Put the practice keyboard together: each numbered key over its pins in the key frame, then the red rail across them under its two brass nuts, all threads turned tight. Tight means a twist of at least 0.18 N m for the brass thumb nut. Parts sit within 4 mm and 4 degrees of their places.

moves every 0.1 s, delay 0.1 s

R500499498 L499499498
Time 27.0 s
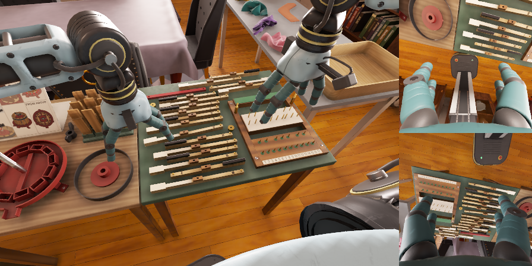C552 R546573331500600500409500458112t519434631i519566631m481566631r481434631e604509281 L466588317500600500591500542112t519566631i519434631m481434631r481566631e408528267

R500497499 L499497498
R499490499e499491501 L499490499e500491500
R499481498e499482501 L500481499e501483500
R499472498e499475501 L500472499e501475500
R500470498e500473500 L500470498e501474500
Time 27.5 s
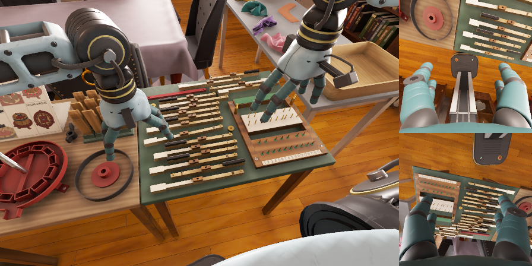C552 R546572331500600500409500458112t519434631i519566631m481566631r481434631e604508281 L466587317500600500591500542112t519566631i519434631m481434631r481566631e408527267

R500470498e499473501 L500471498e500474500
R500472498e499473501 L499473498e500474500
R499475498e500474502 L499475499e500475501
R499481498e500476503 L499481499e500477501
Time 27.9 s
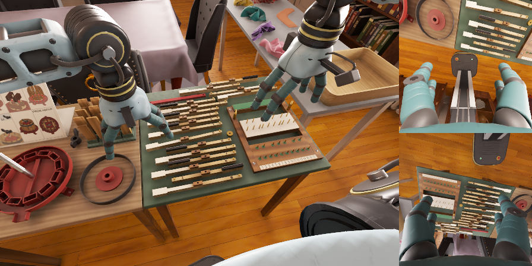C552 R546571331500600500409500458112t519434631i519566631m481566631r481434631e604507281 L466586317500600500591500542112t519566631i519434631m481434631r481566631e408526267

hold
hold
R500499499
hold
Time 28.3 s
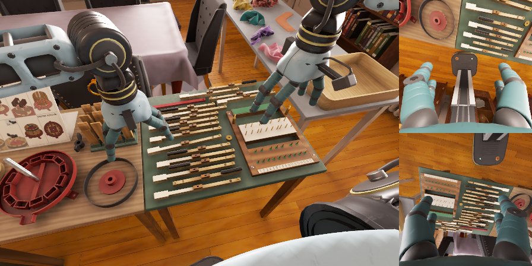C552 R546573331500600500409500458112t519434631i519566631m481566631r481434631e604509281 L466588317500600500591500542112t519566631i519434631m481434631r481566631e408528267

hold
hold
B501499501
B503494505
B507486512
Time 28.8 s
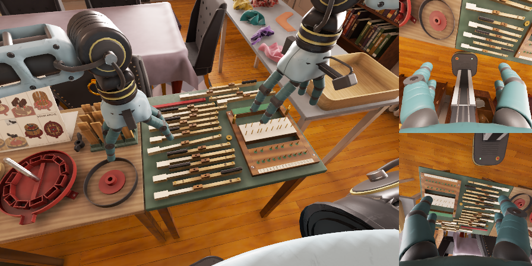C551 R546573331500600500409500458112t519434631i519566631m481566631r481434631e604509281 L466588317500600500591500542112t519566631i519434631m481434631r481566631e408528268

B512476520
B518467527
B523459533
L503500502 B526453538
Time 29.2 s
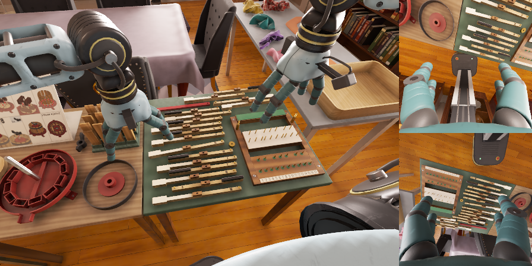C551 R546573332500600500409500458112t519434631i519566631m481566631r481434631e604509283 L466588317500600500591500542112t519566631i519434631m481434631r481566631e408528268

R501500501 B529448543
B531444546
B533442549
B533442549
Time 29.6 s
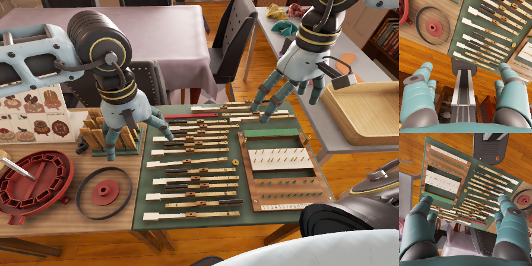C552 R546573332500600500409500458112t519434631i519566631m481566631r481434631e604509282 L466588317500600500591500542112t519566631i519434631m481434631r481566631e408528267

B533442549
B532444547
B530448544
B526453539
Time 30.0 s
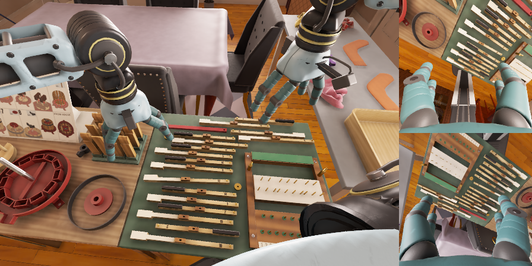C552 R546573331500600500409500458112t519434631i519566631m481566631r481434631e602509277 L466588316500600500591500542112t519566631i519434631m481434631r481566631e406528265

B522459533
B518466528
B514475521
B508484513
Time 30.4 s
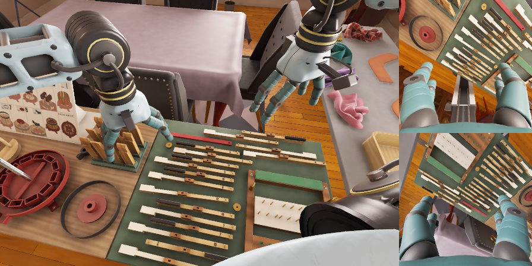C552 R546573331500600500409500458112t519434631i519566631m481566631r481434631e603508280 L465588316500600500591500542112t519566631i519434631m481434631r481566631e407527265

hold
hold
hold
R498500496t500512500i500488500m500488500r500512500 B500499501
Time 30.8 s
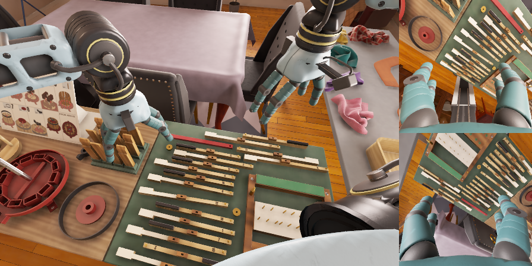C552 R546573331500600500409500458112t519434631i519566631m481566631r481434631e604509281 L466588316500600500591500542112t519566631i519434631m481434631r481566631e407527267

R499502499
R500503500t500511500i500489500m500489500r500511500
Rt500510499i500490499m500490499r500510499
Rt500511500i500490500m500490500r500510500
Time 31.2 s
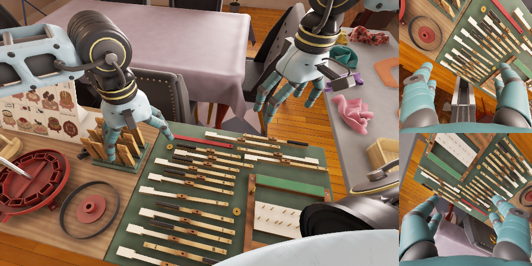C552 R546574331500600500409500458086t519450631i519552631m481552631r481448631e603509281 L466588316500600499591500542112t519566631i519434631m481434631r481566631e408528266

R498498496t500511500i500489500m500489500r500511500
Rt500512500i500489500m500489500r500511500
Rt500511500i500489500m500489500r500511500
Rt500511500i500489500m500489500r500511500
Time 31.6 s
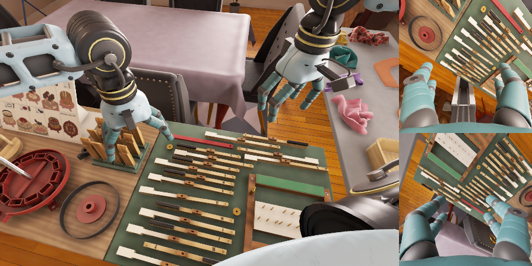C552 R546573331500600500409500458063t519462631i519541631m481541631r481459631e604509282 L466588317500600500591500542112t519566631i519434631m481434631r481566631e408528267

Rt500512500i500489500m500489500r500511500
Rt500512500i500488500m500488500r500512500
Rt500512500i500488500m500488500r500512500
R498499497t500511500i500487500m500487500r500513500
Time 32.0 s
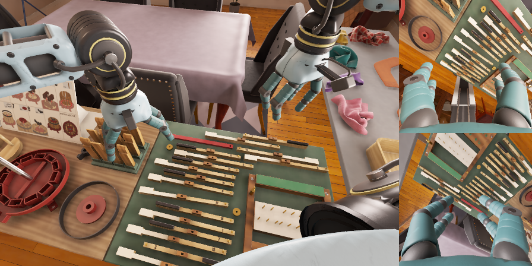C552 R546574331500600500409500458033t519477631i519527632m481527632r481473632e604509281 L466588317500600500591500542112t519566631i519434631m481434631r481566631e408528267

R494501498499501504500t500506500i500488500m500488500r500512500
R486505498497503511500t500504500i500494500m500494500r500506500e503506503
R475509498494506521500t500503499i500496499m500496499r500504499e507511504
R462509498491510531500t500501500e510517505
